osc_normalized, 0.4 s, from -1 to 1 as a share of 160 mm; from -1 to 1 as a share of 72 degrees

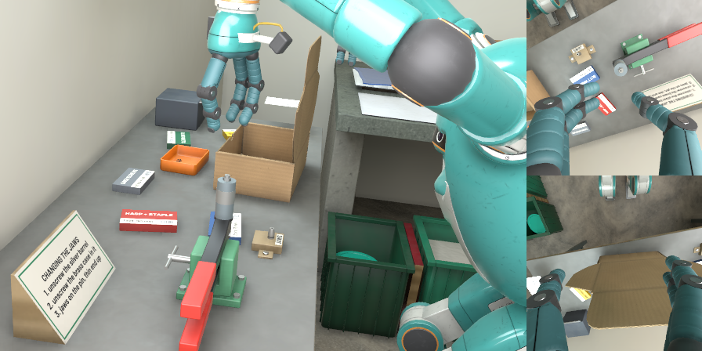R 364 -76 279, 0 0 -100, 0 100 0, 126, tips 0 -75 146, 12 74 147, -12 74 147. L 485 391 239, 1 0 -100, 32 95 0, 41, tips 0 32 146, 12 -27 147, -12 -27 147. Base. Camera 261 1222 480, 18 -92 -35, -97 -23 10

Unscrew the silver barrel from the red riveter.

[0.000, 0.000, 0.000, 0.000, 0.000, 0.000, -1.00, 0.000, 0.000, 0.000, 0.000, 0.000, 0.000, 0.000, 0.000, 0.000, -0.035, 0.083, -0.166, 0.003, -0.003, -0.644, 0.40, 0.000, -0.004, 0.013, 0.000, -0.043, 0.013, 0.000, -0.043, 0.013, 0.000, 0.000, 0.000]
